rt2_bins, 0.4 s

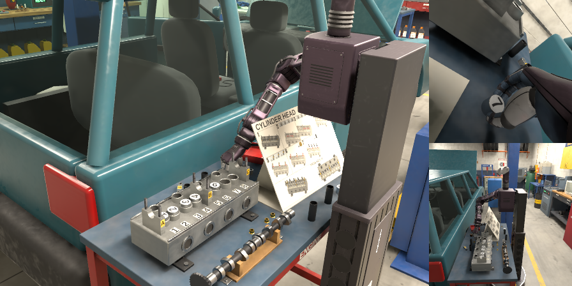R 358 44 826, 0 0 -100, 25 97 0, 26, tips 13 19 105, 20 58 106, 5 57 106, -8 33 56, -18 33 50. Base. Camera -437 1103 1559, 58 -70 -41, -76 -65 2

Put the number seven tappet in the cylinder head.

0 128 128 128 128 128 128 225 129 137 126 127 125 127 128 126 126 128 128 126 128 128 126 128 128 128
